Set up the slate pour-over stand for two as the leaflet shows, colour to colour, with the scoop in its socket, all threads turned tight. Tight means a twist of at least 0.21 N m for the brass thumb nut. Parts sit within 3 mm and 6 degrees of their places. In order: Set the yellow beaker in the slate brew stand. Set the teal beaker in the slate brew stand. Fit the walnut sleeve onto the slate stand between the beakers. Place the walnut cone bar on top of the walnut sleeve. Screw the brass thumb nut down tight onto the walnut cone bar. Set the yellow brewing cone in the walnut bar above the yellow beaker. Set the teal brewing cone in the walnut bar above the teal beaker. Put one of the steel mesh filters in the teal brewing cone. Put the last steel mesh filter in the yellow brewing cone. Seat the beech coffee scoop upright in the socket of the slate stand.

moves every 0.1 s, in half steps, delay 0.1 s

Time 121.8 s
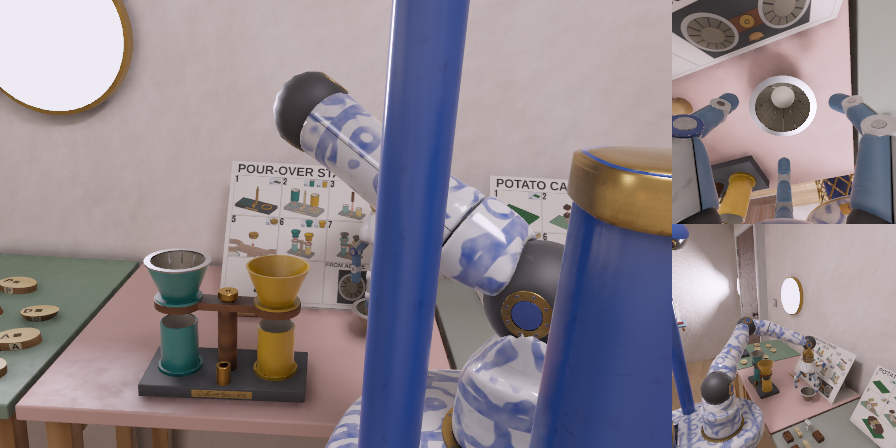C518 R526613503500600500565500424111t500436647i555532647m445532647e493526433

R501538502t500504500i498499500m501499500e494524510
R500534500t500509500i493496500m506496500
R500526500t500512500i490494500m509495500
R500516500t500509500i490494500m509495500
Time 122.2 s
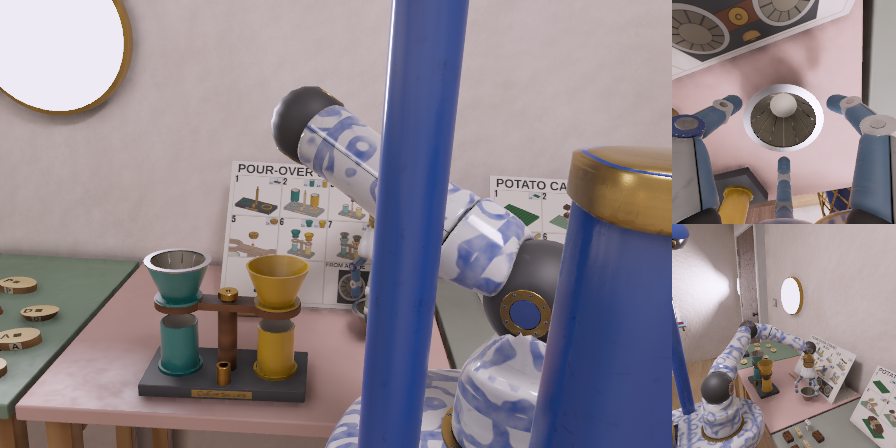C518 R526620503500600500565500424098t500444647i549528647m450529647e493530435

Rt500506500i491495500m510495500
Rt500495500i498499500m502498500
Rt500499500i493496500m506496500
R500496500
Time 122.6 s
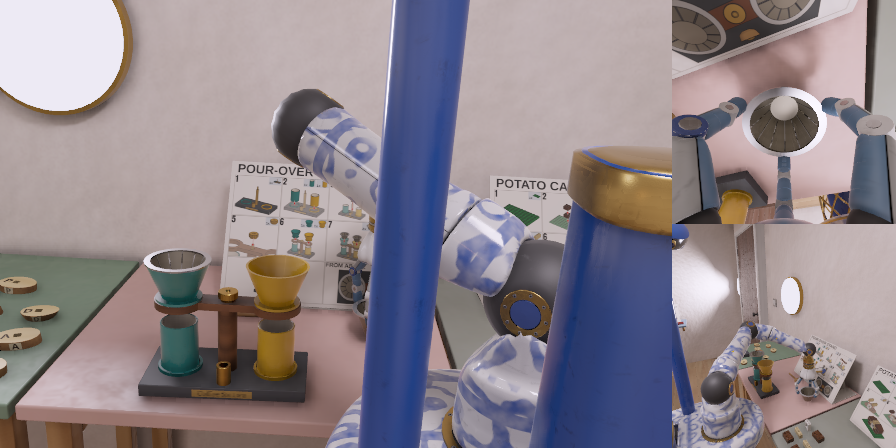C518 R526621503500600500565500424094t500443647i547527647m452527647e492530435

R500480500t500505500i490495499m510495499
R499458498
R494432494
R488412488i492497500e498460469
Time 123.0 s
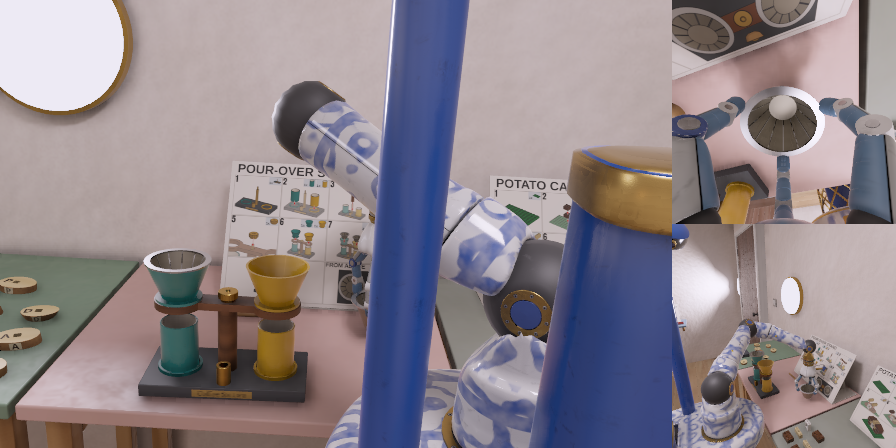C518 R526612502500600500565500424092t500443647i546525647m453526647e493525432

R482406481e495460459
R473406474m508496500e494458455
R466410466
R461414460
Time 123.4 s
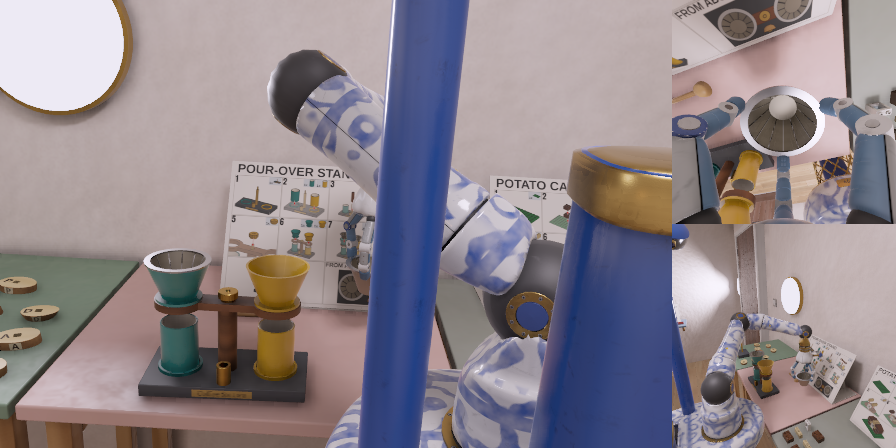C518 R520592497500600501565501424092t500443647i546525647m453526647e492516422

R455420455
R450424450499502498500
R445430446e488478433
R442436444e490482432
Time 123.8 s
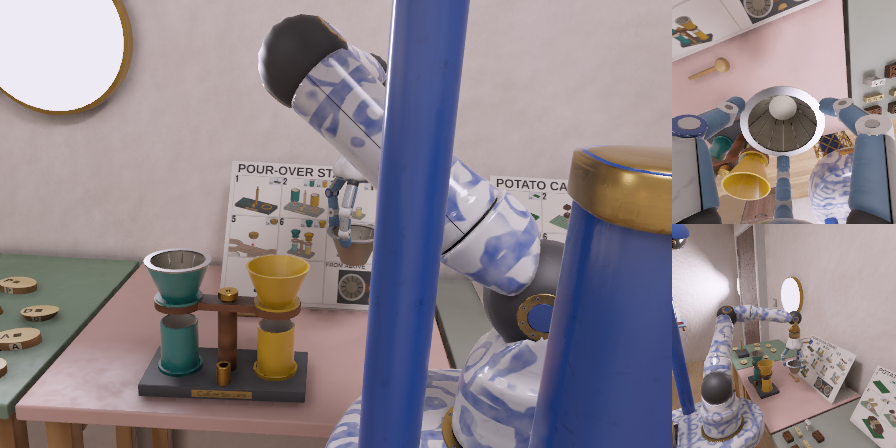C518 R508574485500600501564501423092t500444647i546525647m453526647e490508407

R440444440e493484432
R438452437e492488431
R432462431
R429474430
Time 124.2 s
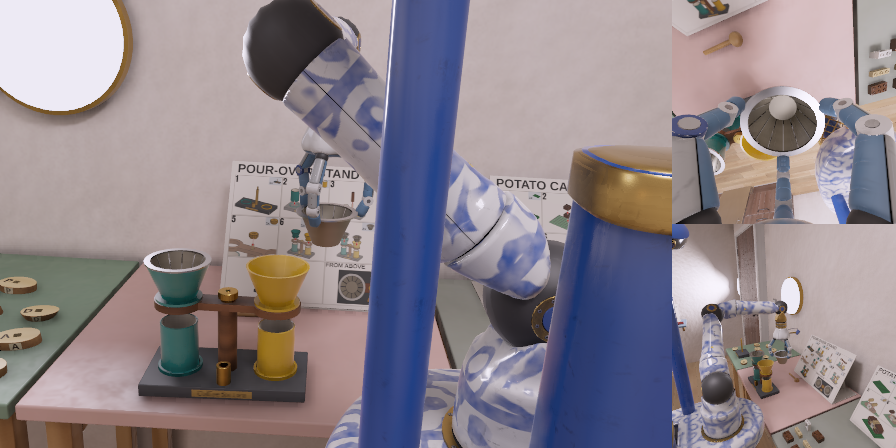C518 R497565473500600501564501423092t500444647i546525647m453526647e488505391

R432492431498502501500
R437508435
R454522453
R472528472
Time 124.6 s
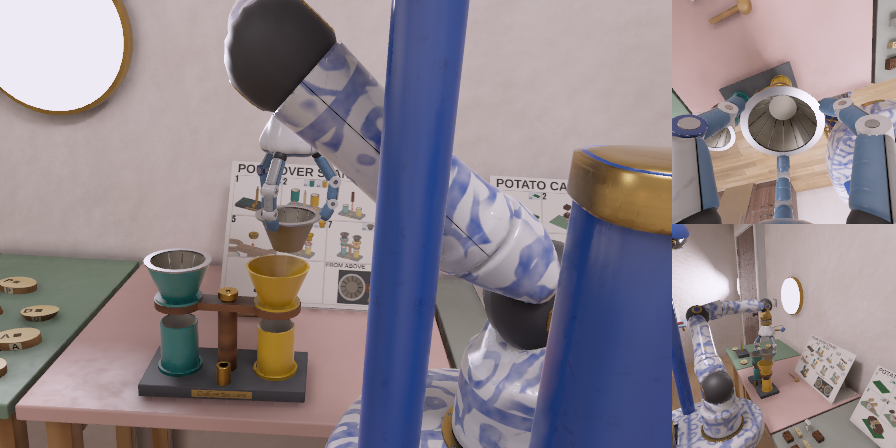C518 R484566460500600501564501423092t500444647i546525647m453526647e487507378

R488518488
R496506498
R500500500
hold
R501502502
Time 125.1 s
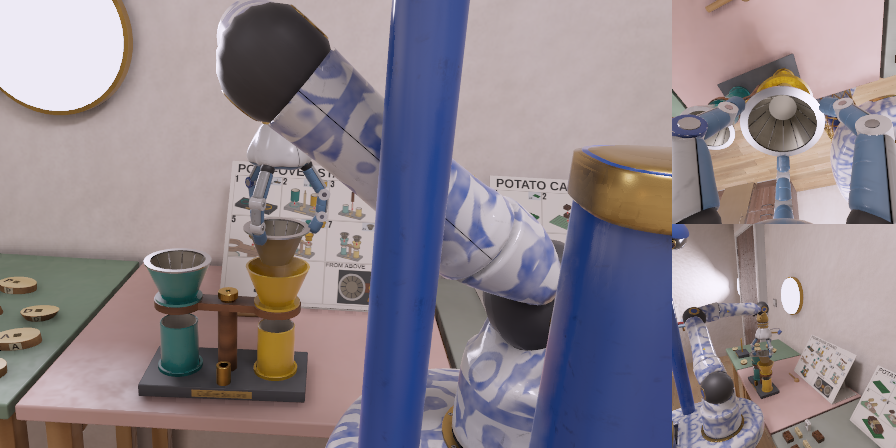C518 R482569458500600500564500423092t500444647i546525647m453526647e486508377

R503514501
R504526502
R504534502
R503536501e488516500
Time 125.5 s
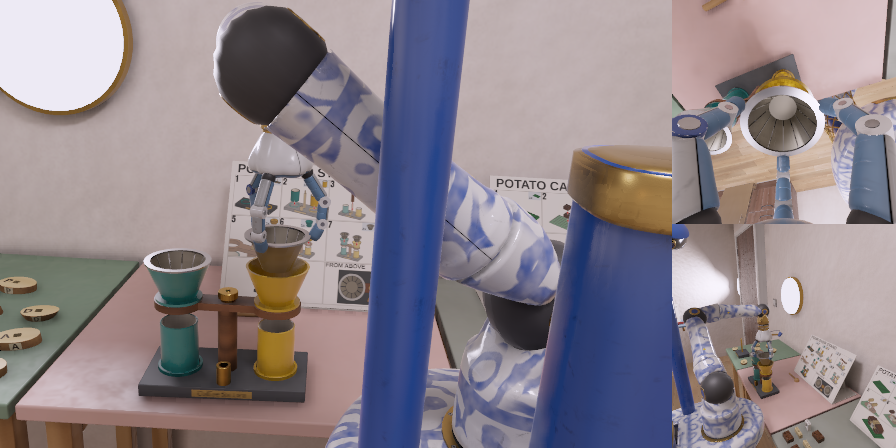C518 R483574459500600500564500423092t500444647i546525647m453526647e485509377

R502536499e487518498
R502536499
R501534502
R500528500
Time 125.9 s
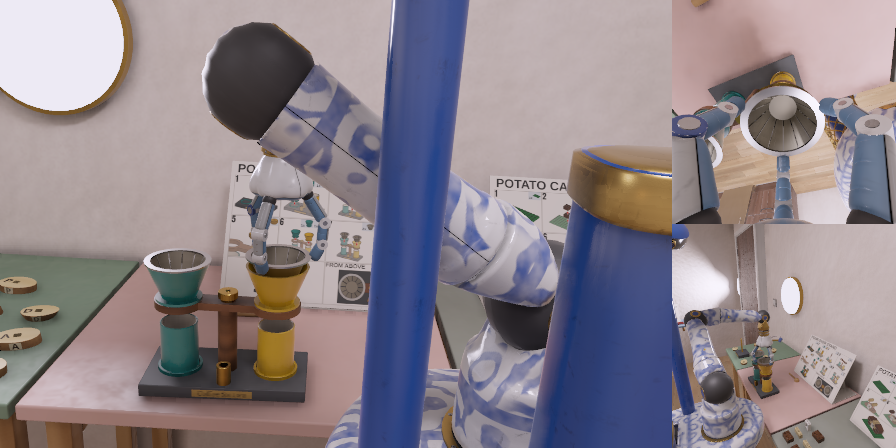C518 R483583459500600500564500423092t500444647i546525647m453526647e483513378

R499516498
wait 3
Rt500500501i497499501m504499501
Rt500493502i507505503m494505503
Rt500482501i515510502m486509502
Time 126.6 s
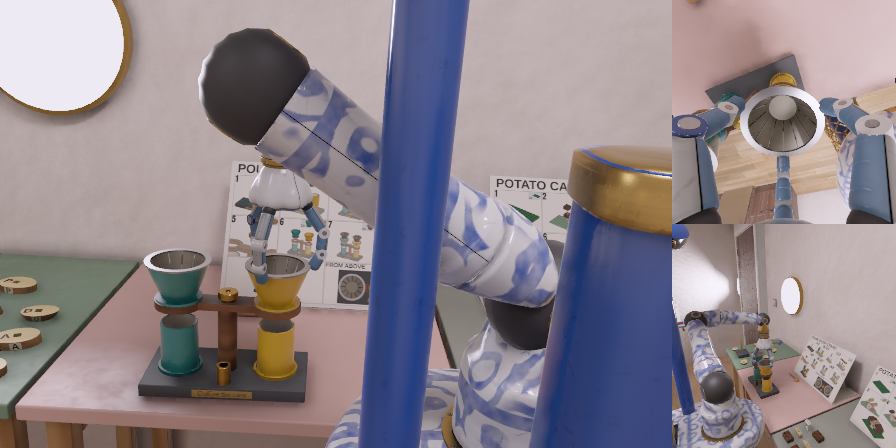C518 R483584459500600500564500423094t500443647i547526647m452526647e482513377

Rt500477499i523514499m478513499
Rt500485499
Rt500493499m490506498
Rt500496499
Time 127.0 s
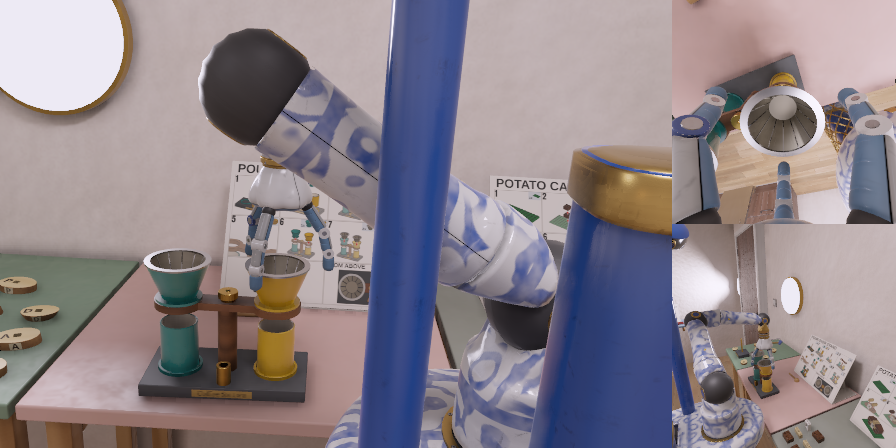C518 R483584459500600500564500423142t500420647i569540647m431540647e482513377

Ri502501499
R501498502t500503499i499499499m502499499
R500480504t500505501i497499501m503498501
R498458508500494500500t500507502i494497503m506497503
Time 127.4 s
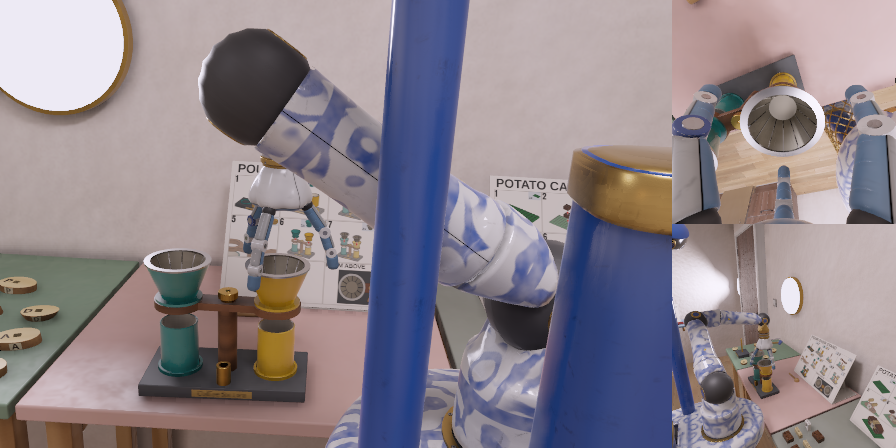C518 R483583459500600500564500423142t500420647i569540647m431540647e483513378

R495450524500466500500t500503500i497498500m503499500
R489454541500438500500t500507499i493496499m507496499
R487466554500424500500t500508499i494496498m506496498e520476553
R487480556500420500500t500509500i493496499m507496499e515484558
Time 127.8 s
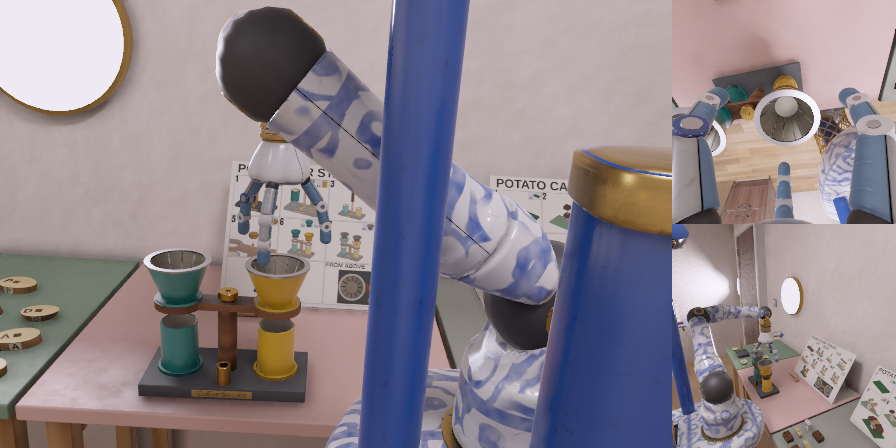C518 R481573465500600500584500446128t500428647i562536648m438536648e487507386

R486494555501420502500t500507499i491495499m509495499e515488558
R487502554501420502500t500506500i490495500m509495500e514492556
R488510551501420502500t500506500i490494500m510494500e513498555
R487516549501420502500t500506500i490494500m510494500e511502551
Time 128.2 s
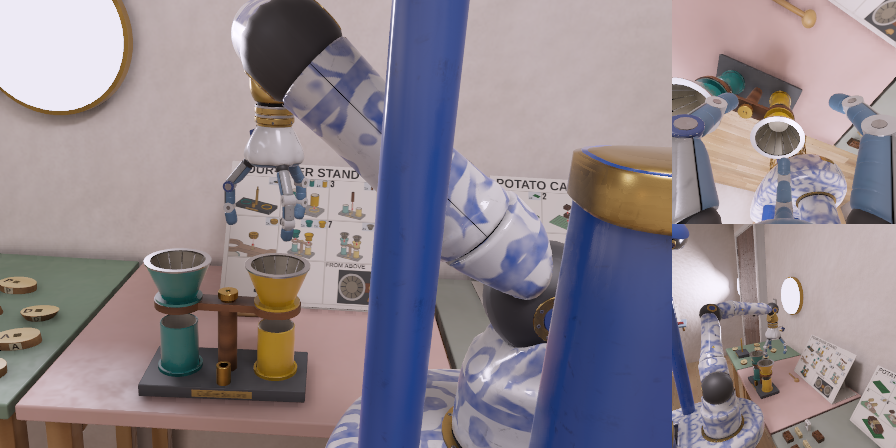C518 R478572477500600500600500504106t500437647i552530647m448530647e490506398

R488520544501420502500t500507500i490494500m510494500e509504548
R490524543501420502500t500507500i490494499m510494499e508506546
R491526540501420502500t500508500i490494495m510494495e509508543
R492528537501420502500t500508500i490494491m510494491e508510542
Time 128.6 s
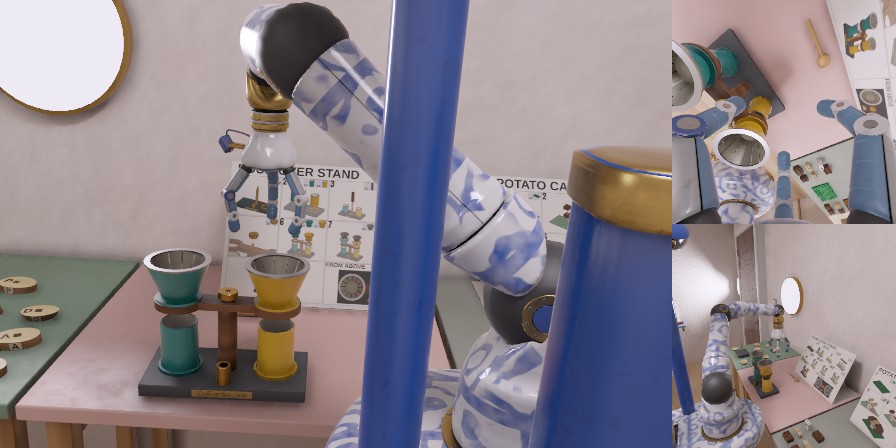C518 R476577487500600500580500560082t500445647i540523646m460523646e491508408

R492528535501420502500t500508499i489494487m511494487e509510539
R492530535501420502500t500511495i490494490m510494490e509512539
R491532533501420502500t500512491i496498495m504498495e508514537
R492534530501420502500t500511489i497498499m503498499e508516537
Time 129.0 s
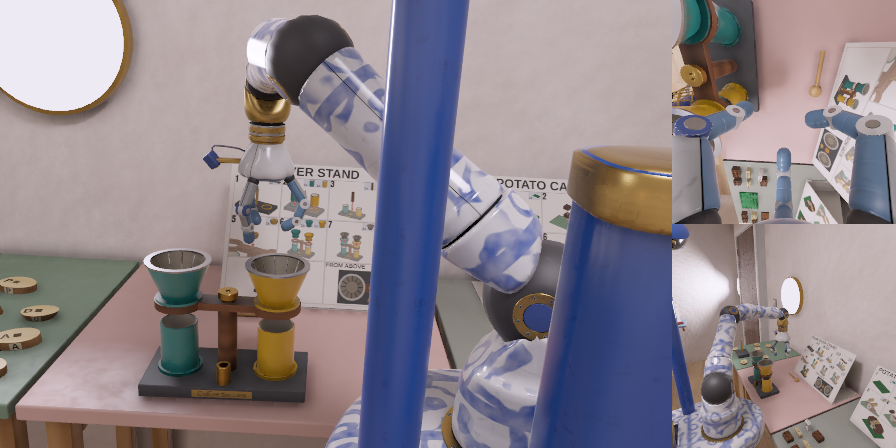C518 R474584494500600500532500595053t500458644i527515633m473515633e493511417

R494534529500420500500t500512491m502499500e507518535
R494534529500420500500t500506499i496498498m504498498e507520535
R494536529501420502500t500496504i499500500m501500500e509518534
R493538527501420502500t500498500e509520532
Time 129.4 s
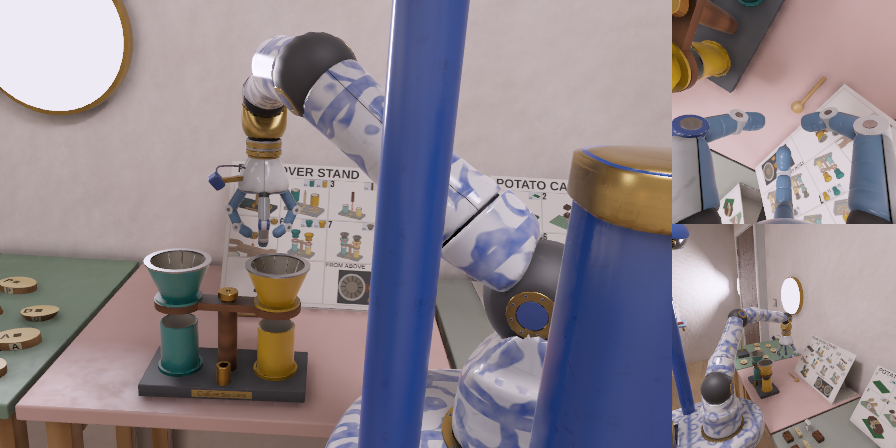C518 R472591501501600500473501596041t500470636i524514632m476514632e495515425

R495538526501420502500t500502496e507522533
R494540525501420502500t500505495
R495542524501420502500t500500498i499499499m501499499
R494542525501420502500t500501499i496497498m504497498
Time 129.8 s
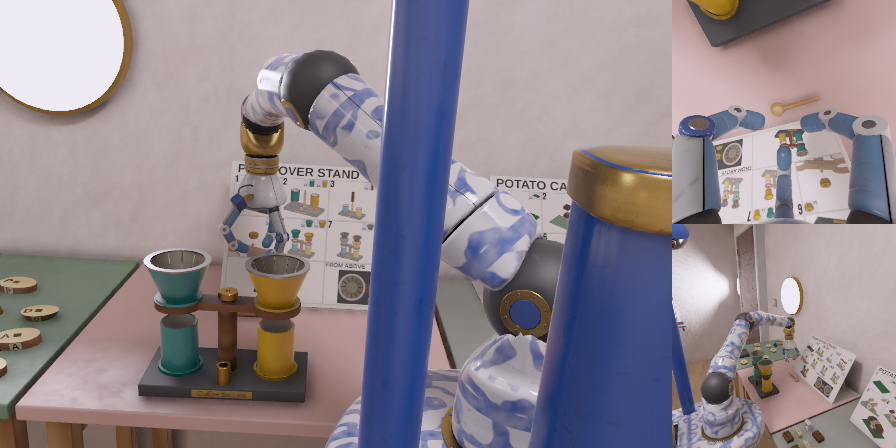C518 R471600506500600500423500564041t500470633i524514633m476514633e496520432

R495546524500420500500t500502500i501500500m499500500
R495548524501420502500m499501501
R494552522501420502500
R496554521501420502500e502542527
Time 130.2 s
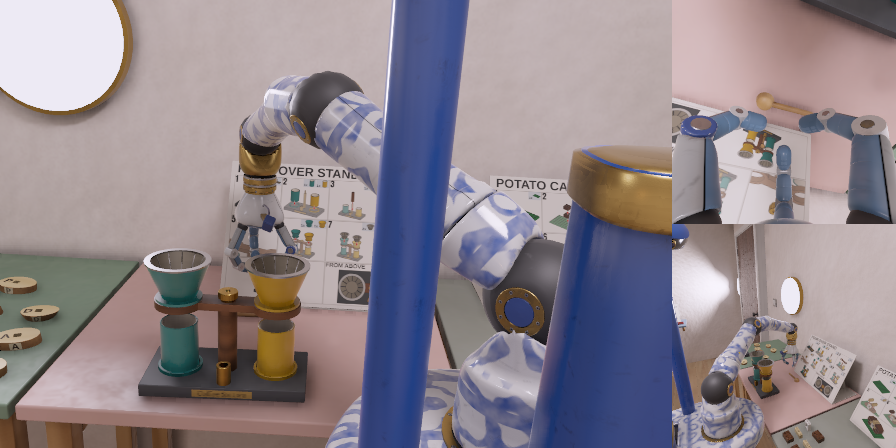C518 R469612512500600499400500502040t500472633i524514632m476514633e499527440

R496560521503422501500e502542524
R494562517503428501500e505542525
R496554514501452502500e505538520
R498544508501476502500
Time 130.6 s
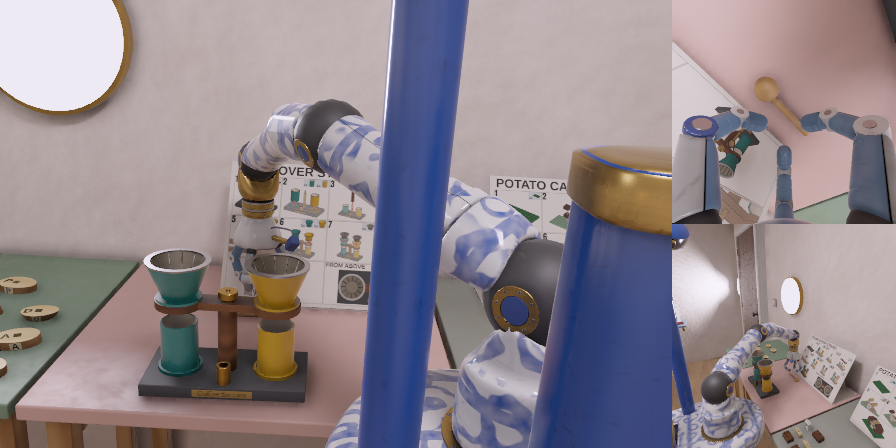C518 R468623516500600500410500456040t500472633i525514632m476514633e500537445

R501526502
R500510500500498500500
hold
hold
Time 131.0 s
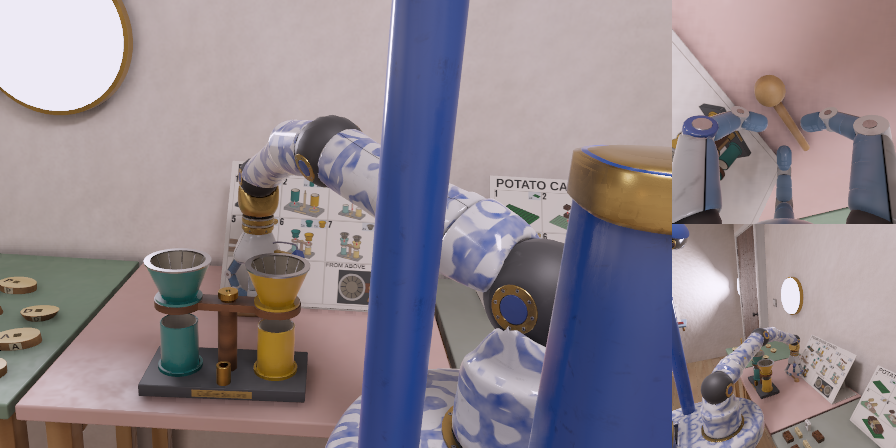C518 R468628516500600500413500450040t500472633i525514632m476514633e500540446

Rt500503500i498499500m502498500
R500504500t500502499i498499499m502498499
R500508500t500504498i495497498m505497497
R500510500t500499500i499500500m501500500
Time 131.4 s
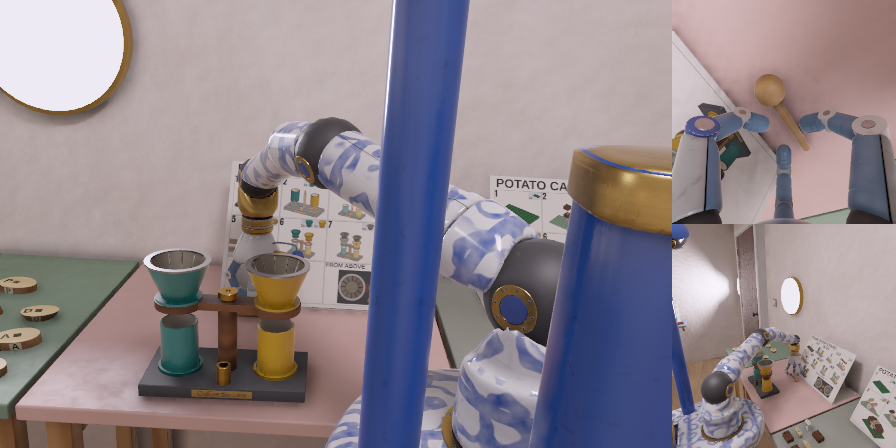C518 R468629516500600500413500450035t500474632i523513632m478512632e500540446

R500510500t500501499i498499499m503499499
R500512500t500498501i501501501m499501501
R500512500t500502500i498499500m502499500
R500512500t500501501i500500501m499501501
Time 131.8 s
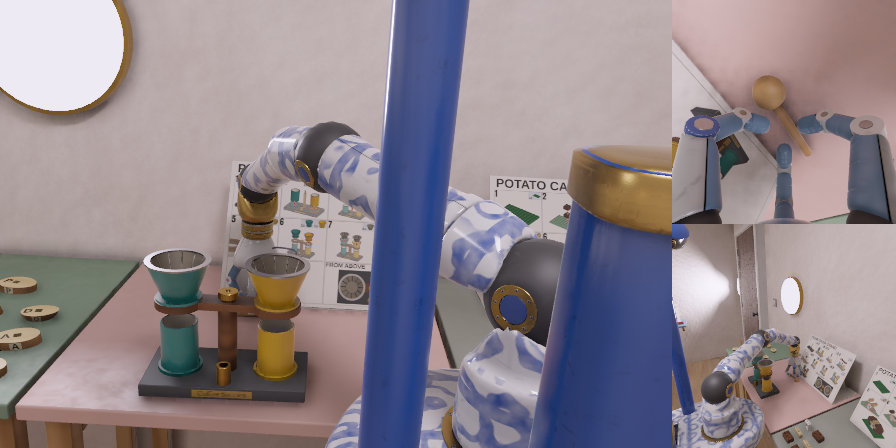C518 R468631516500600500413500450033t500474632i522513632m480512632e499542447

R500510500
R500510500
R500510500
R500512500m499500500
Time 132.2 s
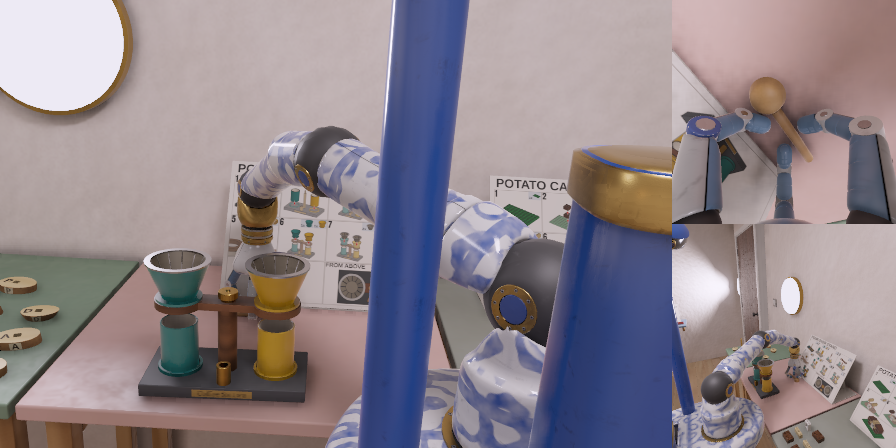C518 R468634516500600500413500450033t500475633i521512632m479513632e499543447

R500512500
R500510500
R500506500
R500498500t500499500
hold
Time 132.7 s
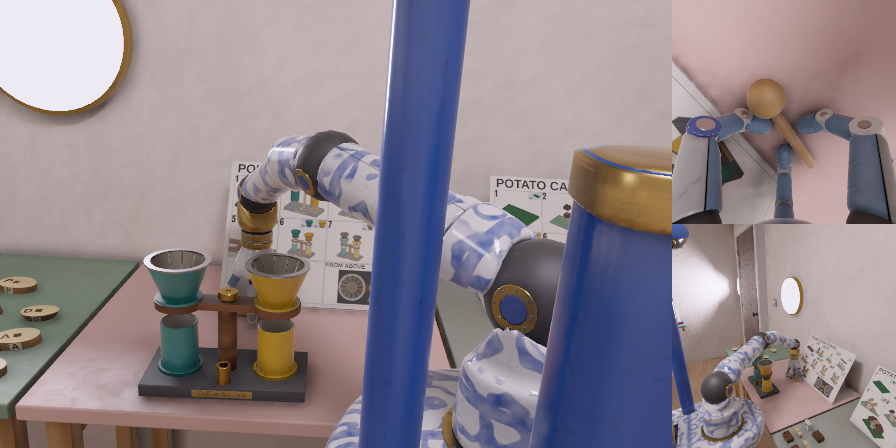C518 R468635516500600500413500450033t500476632i521512632m479513632e499544447

hold
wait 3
Rt500505500i497498500m503498500
Ri496498500m504498500
Rt500505500i496498500m504498500
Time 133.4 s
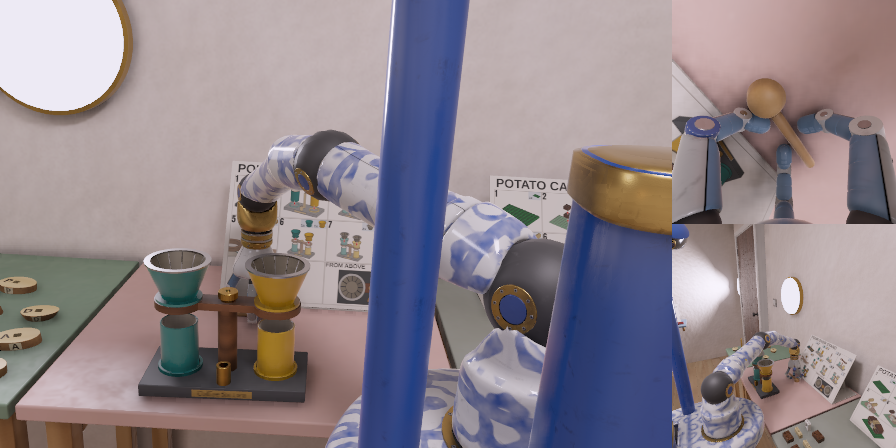C518 R468635516500600500413500450030t500477632i520512632m480512632e499544447

Rt500503500i496498500m504498500
Rt500503500i496497500m504498500
Rt500503500i496497500m504498500
Rt500503500i496497500m504497500
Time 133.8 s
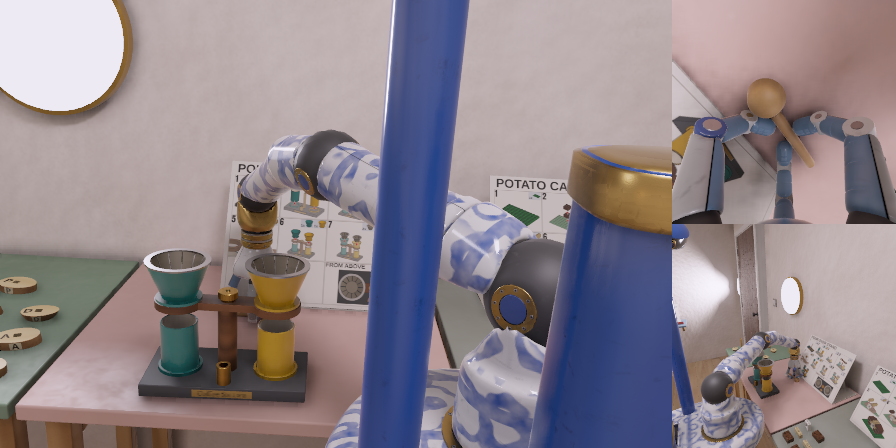C518 R468635516500600500413500450020t500482632i515509632m484509632e499544447

Rt500504500i500501500m504497500
Rt500504500i500501500m504498500
Rt500504500m505498500
Rt500505500m505498500
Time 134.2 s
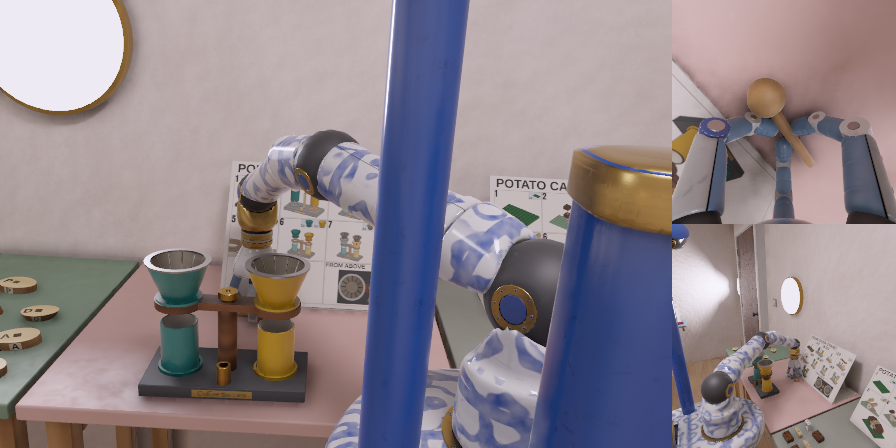C518 R468635516500600500413500450015t500486633i515509633m488507633e499544447

Rt500505500m505498500
Rt500505499m505497499
Rt500499499i499499499m506497499
Rt500501499m502500499
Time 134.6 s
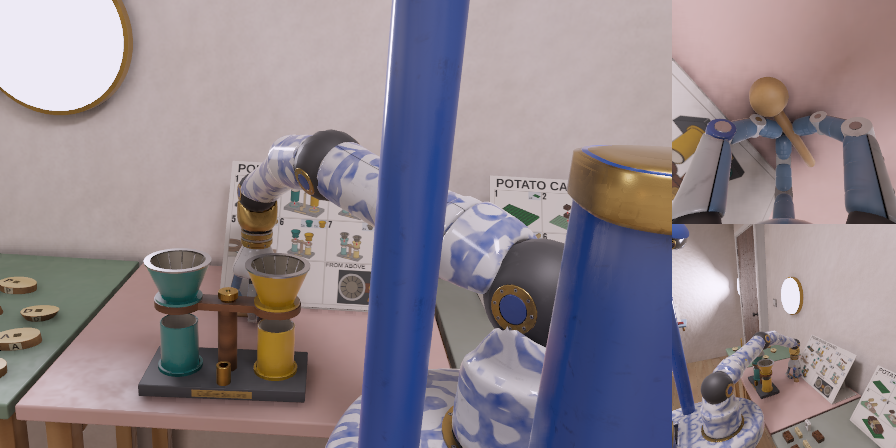C518 R468635516500600500413500450009t500490633i516510634m492504633e499544447

Rt500503498i495496497m503500497
Rt500505498i493496496m505499496
hold
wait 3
Re510492506
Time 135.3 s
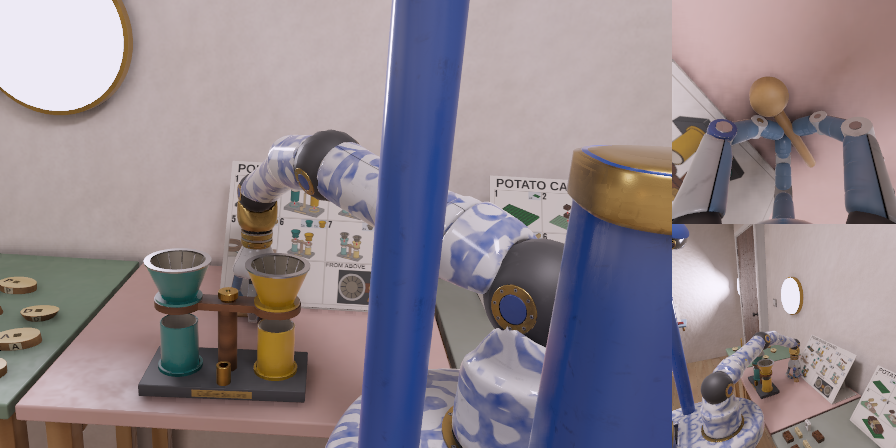C518 R468635516500600500413500450007t500491632i516510633m493503632e499544447

Re517490509
Re520490511
R500492500e524486509
R500468500e521474504
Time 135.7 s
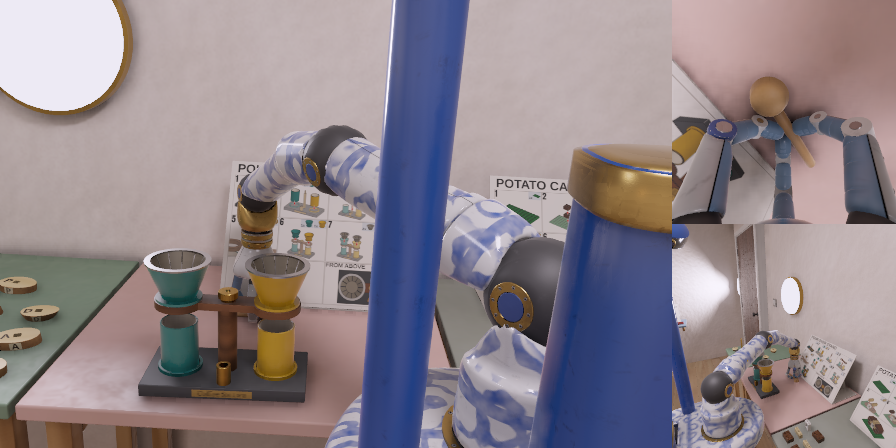C518 R468634516500600500413500450007t500491632i516510633m493503632e503542450

R501440497
R499414491500500500500
R499398487
R499392478502500499500
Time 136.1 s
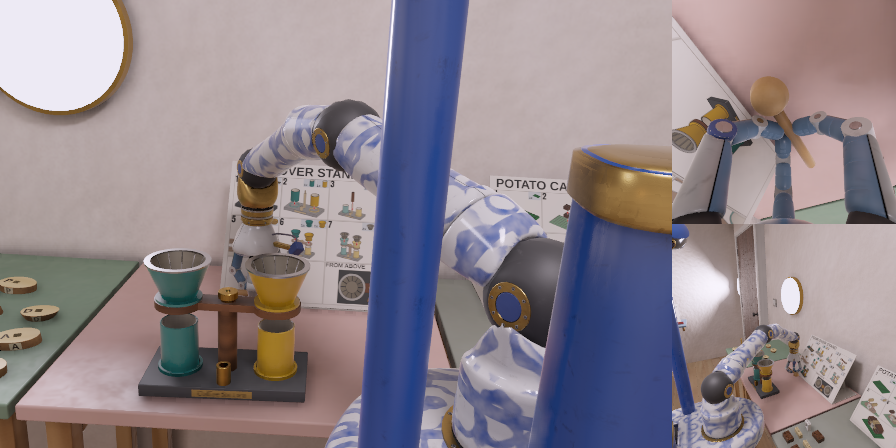C518 R468615515500600501413500450007t500491632i516510633m493503632e506530447

R497392467504496495500
R494394457512490488500
R491398449519484482500
R489404437524480477500
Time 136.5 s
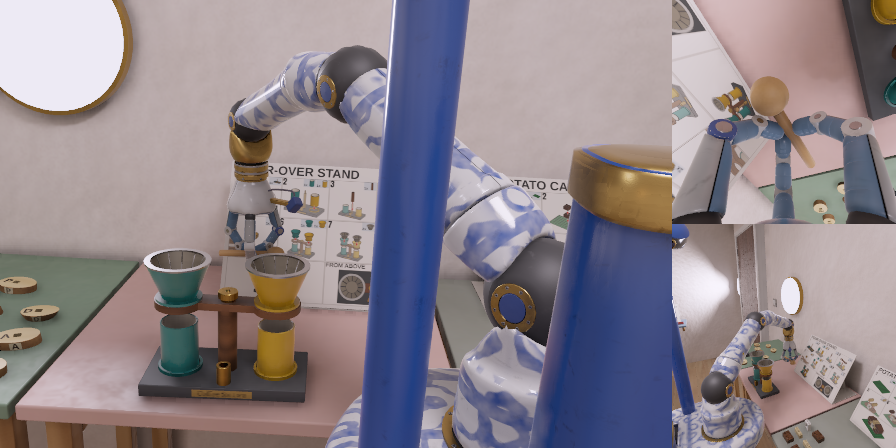C518 R467593505508599512418513444007t500491632i516510633m493503632e505512435

R487412426525478476500e482430397
R485422419527478470500
R483430411527476468500i494497497m504500498
R479440404528476465500
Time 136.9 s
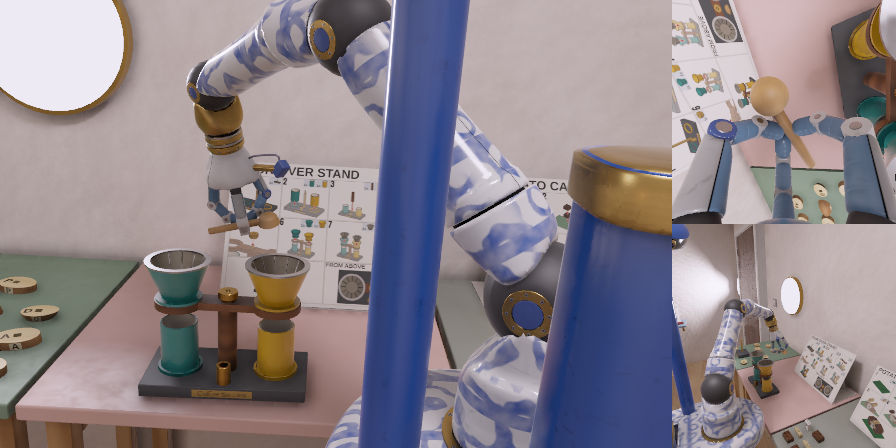C518 R464577488523591534434540436007t500491632i516510633m493503632e503498412

R478450399529478462500
R477462398528478461500
R474472397525480460500
R473482395524480458500
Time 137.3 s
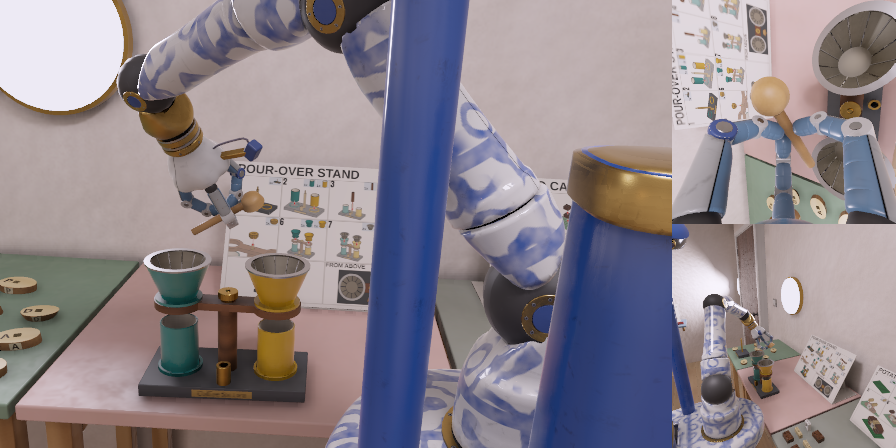C518 R460569470537576553456565438007t500491632i516510633m493503632e501494394

R472492393525482455500e460524424
R472500393525484455500e454538425
R471508392524486454500e451548429
R471520392522488455500e446562432
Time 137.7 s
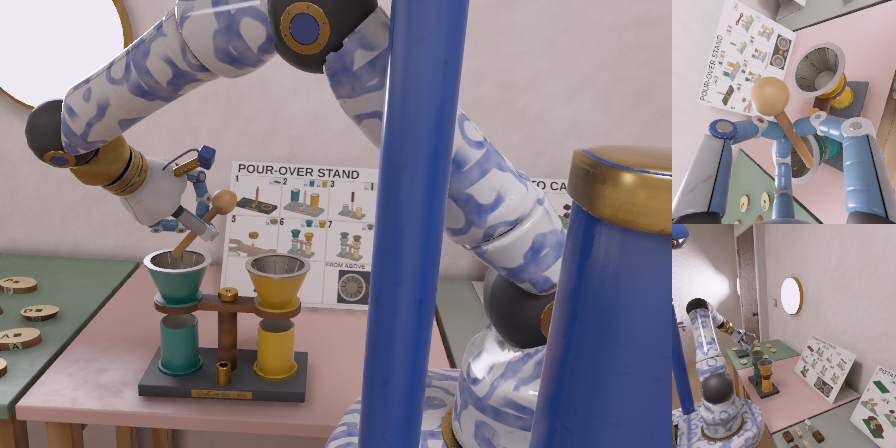C518 R454568445550548572492585449007t500491632i516510633m493503632e493500378

R471534394522490455500
R473552402520492456500
R482570429519494457500e441596470
R501586481517496458500e447598485
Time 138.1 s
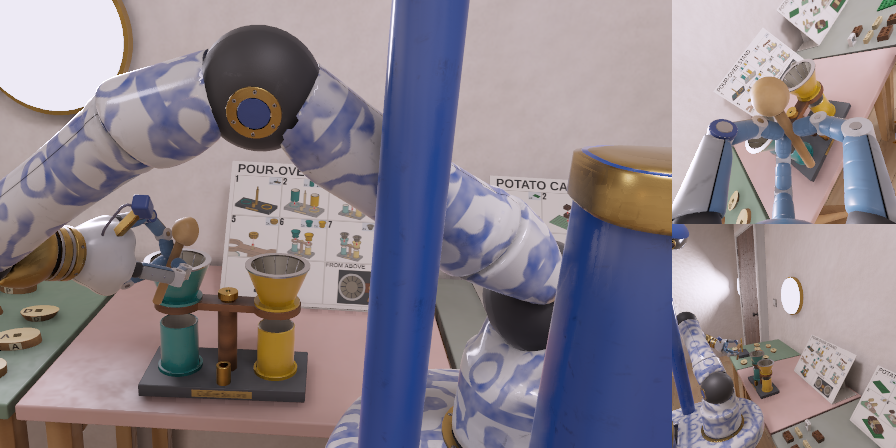C518 R449579427557520580522590462007t500491632i516510633m493503632e481518367

R520592530516498463500e453596495
R534586561514498469500
R541574574509498476500t500502498i493497496m504500498
R544566576
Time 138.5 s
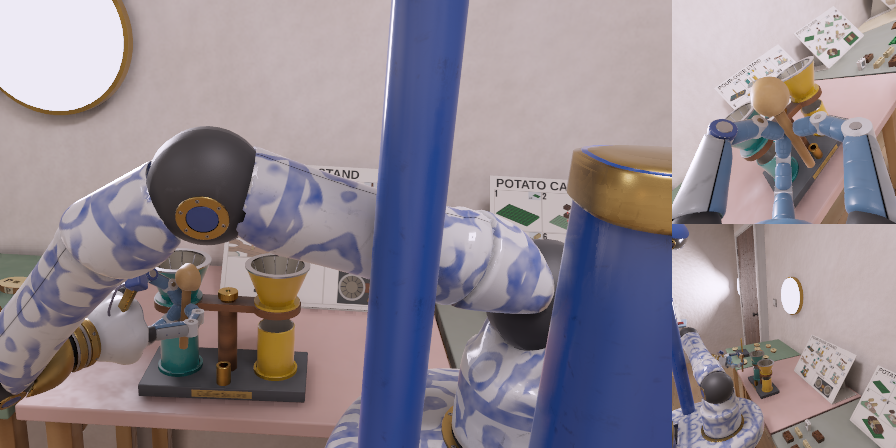C518 R455594439558501581541586470007t500491632i516510633m493503632e473536369

R544558567
R536546553
R524530533
R511514515
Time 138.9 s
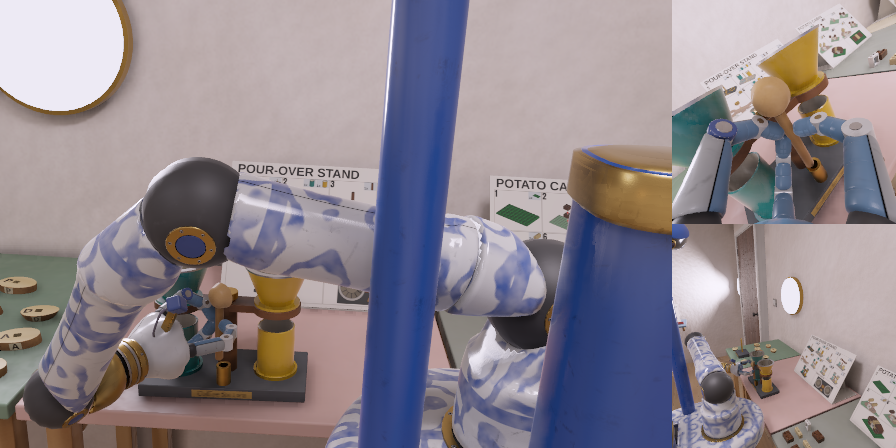C518 R463604450558500581542586470007t500492632i515511633m493503632e470541374

hold
hold
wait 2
R501500502499500498500
R501504502496500498500
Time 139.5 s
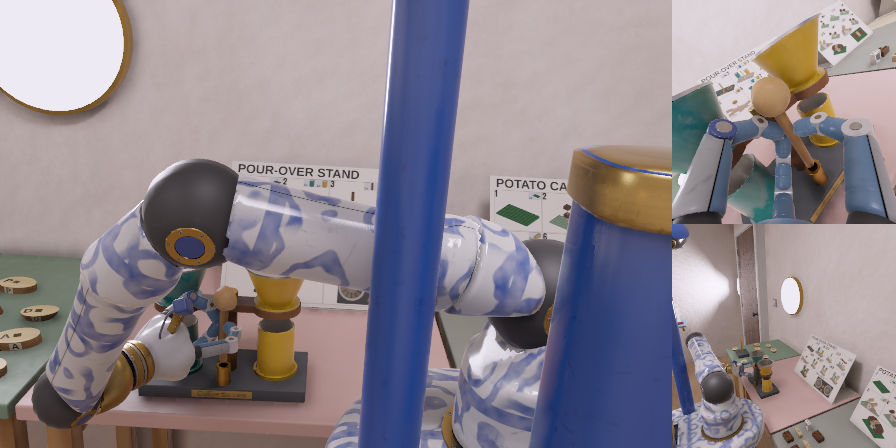C518 R463605451558500582542586470007t500492632i515511633m493503632e470541375

R498510501495500496500
R498512501496500498500
R501510502
R501510502
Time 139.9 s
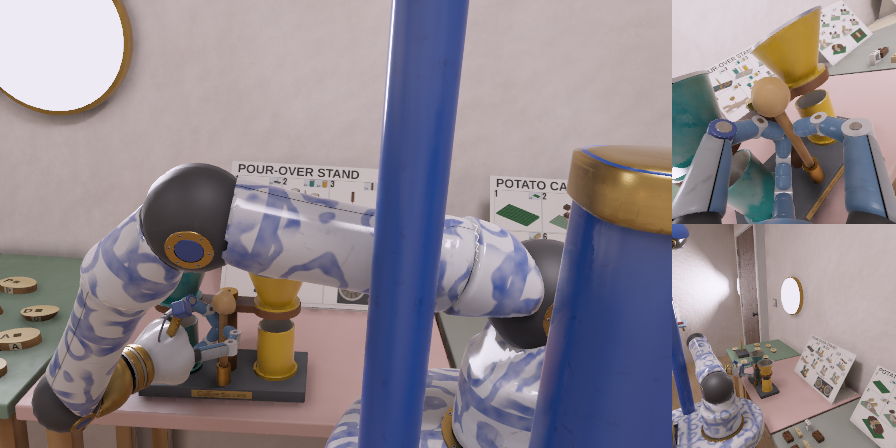C518 R463607451558501582543584468007t500492632i515511633m493503632e470542376

R500508500
R500504500
hold
hold
R500508500500506500500
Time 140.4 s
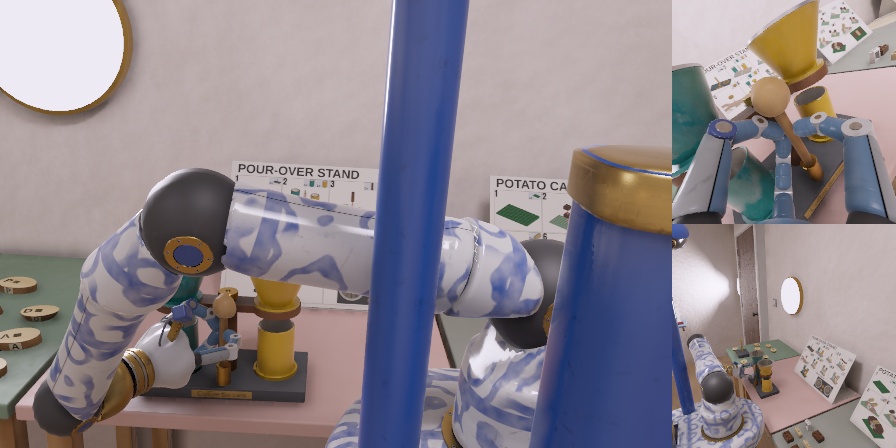C518 R463608451558501582543584468007t500492632i515511633m493503632e470543376

R502516499497512499500
R500522500497516499500
R500520500500518500500
R501516502500518500500
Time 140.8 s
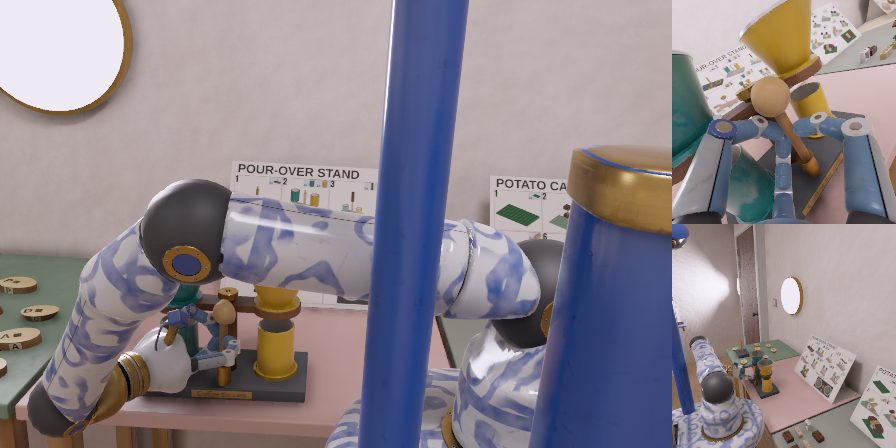C518 R463612451565502576540584463007t500492632i515511633m493503632e468549380

R501510502500514500500t500501500i495497497m503501499
R501504502500508500500i498499499m501500500
Rt500499500i501500500m499500500
Ri501501500m499501500
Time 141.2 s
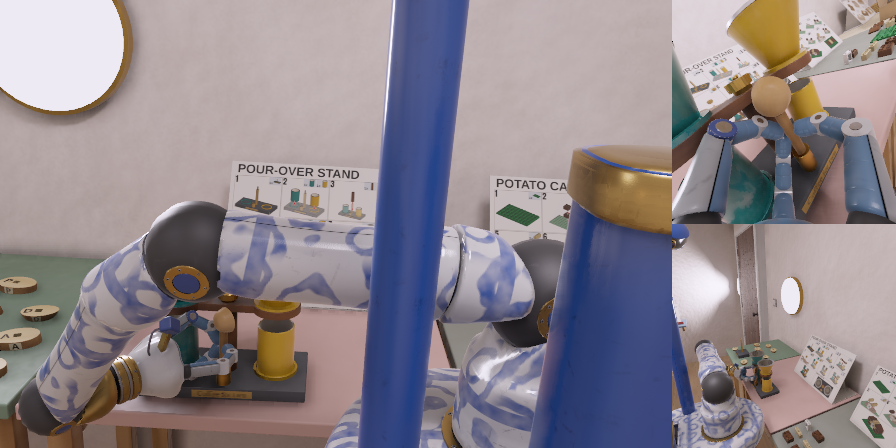C518 R463614451572502570537584460008t500491632i516511633m492503633e468553383

Rt500498500i502501500m498501500
Rt500497500m498502500
Rt500492500i505502500m493505500
Rt500490500i506502499m491506500
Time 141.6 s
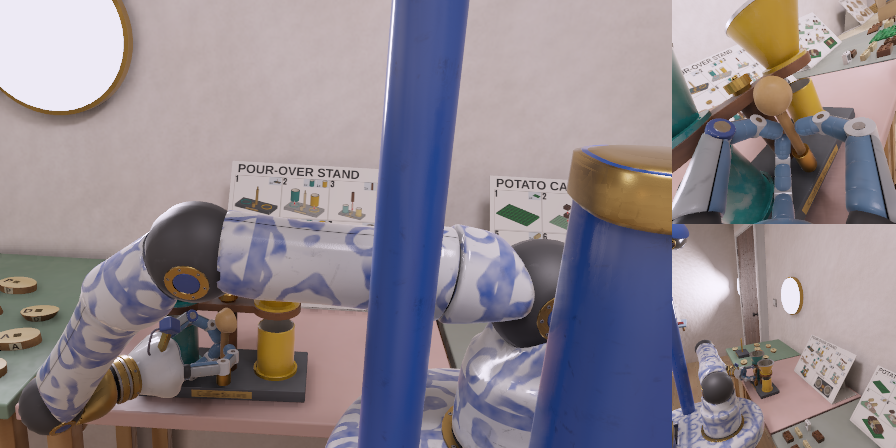C518 R463614451571502570537584460013t500488632i518512633m490504633e468553383

Ri504501499
Ri500499499m496503500
Ri498498500
Ri496497500
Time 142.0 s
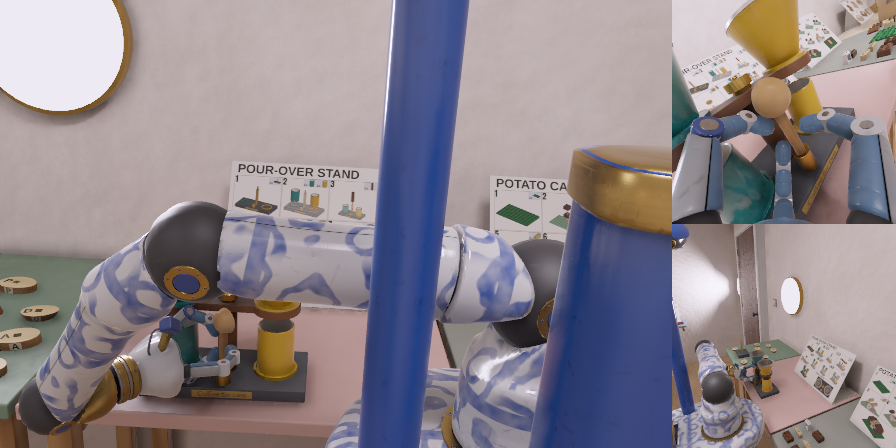C518 R463614451571502570537584460028t500479632i521513632m482510633e468553383

Re500494521
R500500500501498502500t500497500i501500500m497502500e503486529
R500500500498486504500i502501500
R502500496494470506500
